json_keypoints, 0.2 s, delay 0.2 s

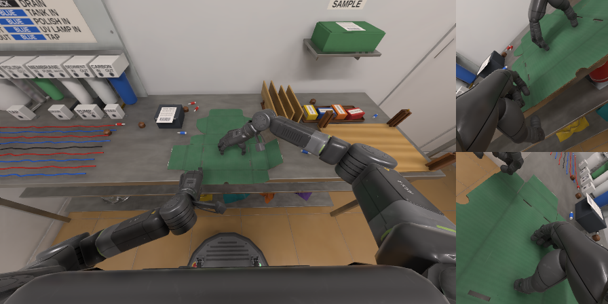R 494 -31 17, 6 0 -100, 5 100 1, 79, tips 17 1 125, 21 95 125, 4 94 126, -12 96 121, -27 97 106. L 334 105 19, 24 4 -97, -97 4 -24, 24, tips 16 -19 106, 16 -74 107, 6 -43 75, -10 -40 66, -22 -39 60. Base. Head -1 51. Camera 85 -1 574, 59 -1 -80, -2 -100 0
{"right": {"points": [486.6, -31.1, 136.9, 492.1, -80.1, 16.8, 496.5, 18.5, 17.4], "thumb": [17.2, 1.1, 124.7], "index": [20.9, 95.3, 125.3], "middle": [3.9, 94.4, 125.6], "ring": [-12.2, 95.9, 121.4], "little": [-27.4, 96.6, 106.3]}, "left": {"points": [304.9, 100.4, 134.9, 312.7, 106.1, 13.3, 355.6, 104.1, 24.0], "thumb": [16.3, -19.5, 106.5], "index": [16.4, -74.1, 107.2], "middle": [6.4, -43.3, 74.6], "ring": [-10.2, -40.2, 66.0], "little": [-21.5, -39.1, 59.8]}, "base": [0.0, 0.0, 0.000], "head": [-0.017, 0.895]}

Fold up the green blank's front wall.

{"right": {"points": [487.3, -30.5, 134.5, 492.6, -77.8, 14.5, 497.1, 17.5, 15.0], "thumb": [18.4, 4.8, 125.9], "index": [21.2, 94.8, 125.2], "middle": [3.7, 95.1, 125.7], "ring": [-12.2, 95.8, 121.4], "little": [-27.4, 96.5, 106.3]}, "left": {"points": [308.4, 94.2, 127.2, 319.4, 99.8, 5.8, 362.0, 98.0, 17.6], "thumb": [16.6, -19.5, 106.0], "index": [16.3, -74.2, 107.2], "ring": [-10.2, -40.0, 66.6], "little": [-21.2, -39.1, 60.4]}}
